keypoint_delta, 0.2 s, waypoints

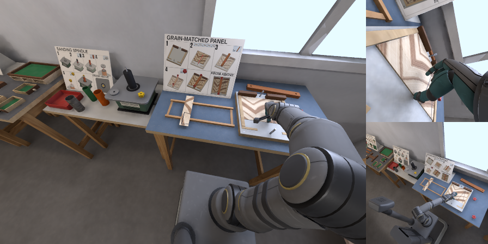R 420 468 389, 39 92 9, 18 -17 97, 34, tips 12 7 105, 13 71 106, 5 37 62. Base. Camera 1371, 0 80 60, 100 0 0

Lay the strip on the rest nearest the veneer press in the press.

R499469496492504496502500502t501498500i500502500m500500500
